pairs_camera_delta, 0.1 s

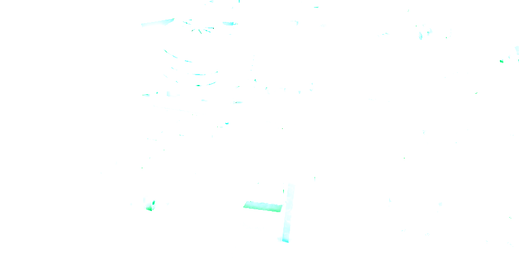R 316 -183 1102, 0 93 36, 79 -22 58, 128. L 56 -25 837, -1 93 36, -64 27 -72, 20. Base. Camera 403, 1 -93 -36

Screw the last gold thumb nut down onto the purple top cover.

L: position x=+0 y=+0 z=+0 rotation rx=+0.0 ry=-0.3 rz=-0.1 grip=+15 | base forward=+0 left=+0 turn_left=+0.0
